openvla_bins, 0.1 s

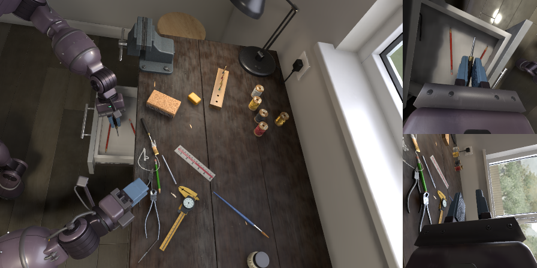R -156 138 752, 66 -54 52, 25 -49 -83, 26. L -324 -45 1122, 5 78 62, -95 23 -21, 11. Camera 1639, 25 -49 -83

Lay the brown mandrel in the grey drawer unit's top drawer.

128 128 128 128 128 128 70 127 133 137 128 128 128 1
